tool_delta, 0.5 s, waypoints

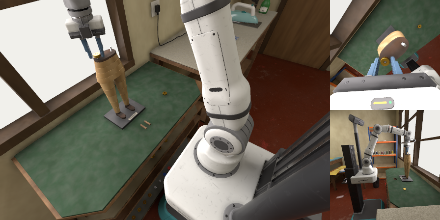R -266 305 559, 0 100 0, 97 0 26, 33. Base. Camera 1443, -2 75 66, 100 2 0

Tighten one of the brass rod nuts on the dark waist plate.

R500500500500500447485
